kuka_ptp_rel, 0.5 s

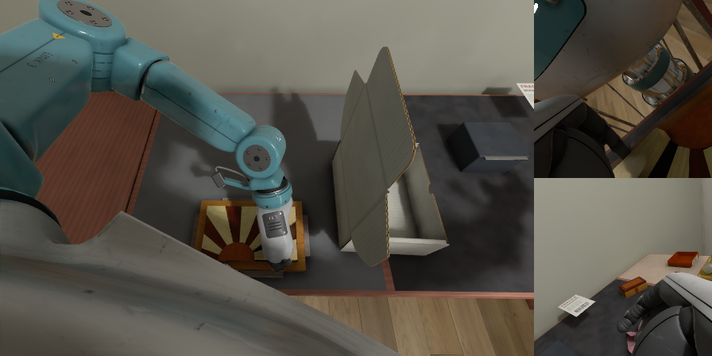R joints -20 128 -21 116 135 33 54, 520 -421 222, 58 58 -57, 71 -71 0, 24, tips 15 19 124, 15 74 125, 6 44 74. L joints 83 36 -113 121 99 -46 -75, 250 62 35, 6 -13 -99, 81 58 -2, 14, tips 14 -26 124, 15 -66 125, 7 -44 68. Torso joints 309. Base. Head 26 60. Camera 128 29 547, 45 22 -87, 44 -90 0

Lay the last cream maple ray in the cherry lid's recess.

R: PTP_REL {A1 -0.03, A2 -0.03, A3 0.03, A4 -0.05, A5 -0.02, A6 -0.03, A7 0.01}
R: GRIP(24.3)
L: PTP_REL {A1 -1.11, A2 1.06, A3 -0.13, A4 0.89, A5 -2.43, A6 2.15, A7 -0.88}
L: GRIP(0.0)
